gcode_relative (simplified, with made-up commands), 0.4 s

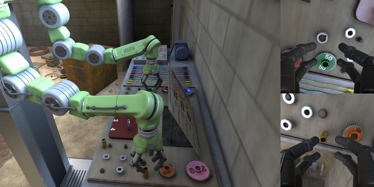R 584 -323 88, 0 1 -100, 96 28 0, 30, tips 18 -23 146, 18 23 147, -18 23 147, -18 -23 146. L 560 221 88, 0 0 -100, -97 -26 0, 41, tips 18 29 146, 18 -28 147, -18 -28 147, -18 28 147. Base. Camera 625 -765 656, -11 84 -53, 99 11 -4

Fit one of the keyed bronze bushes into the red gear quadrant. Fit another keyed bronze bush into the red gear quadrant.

T1 G91 G1 X-4.1 Y-8.5 Z0.2 A-0.3 B0.1 C2.6 S29.8
T2 G91 G1 X0.0 Y-0.3 Z0.1 A0.0 B0.0 C0.0 S41.8
